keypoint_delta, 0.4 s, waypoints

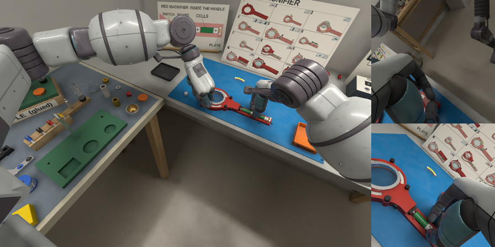R 257 475 413, 1 100 -1, 23 1 97, 12, tips 21 44 152, 30 77 155, 6 75 154. L 64 479 461, 14 98 10, -56 -1 83, 0, tips 23 -44 134, 27 -69 136, 9 -55 80. Base. Camera 501, 0 80 60, 100 0 0

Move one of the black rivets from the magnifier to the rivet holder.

R500517501502500503500499495t500502500i500495499m500500500 L501494502500501500500501500t503484490i504516490m500499498 B501499500
